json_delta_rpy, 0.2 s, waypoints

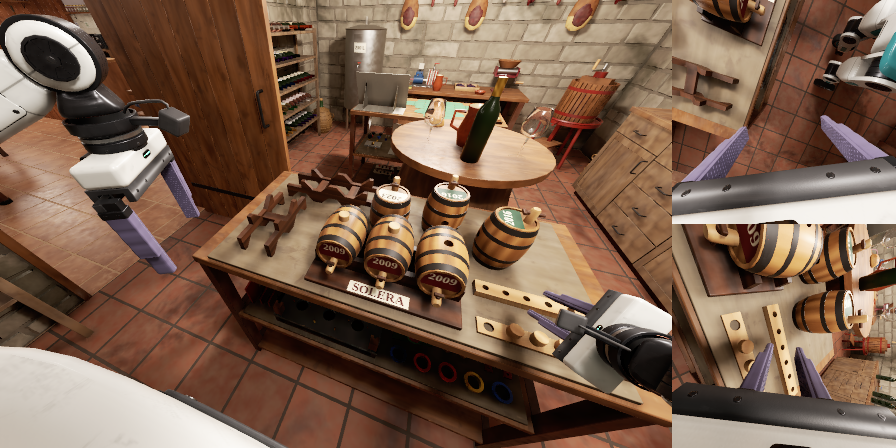R 503 -292 128, 74 -1 -67, 62 -36 69, 38. L 319 389 271, 0 0 -100, -86 -50 0, 128. Base. Head 20 42. Camera 148 28 555, 70 25 -67, 34 -94 0

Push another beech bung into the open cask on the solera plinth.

{"right": {"position": {"x": -3.4, "y": -32.2, "z": -11.8}, "rotation": {"roll": 12.7, "pitch": 11.3, "yaw": -14.0}}, "left": {"position": {"x": 0.2, "y": 0.0, "z": 0.1}}, "base": {"forward": 0.2, "left": 0.0, "turn_left": 0.0}}
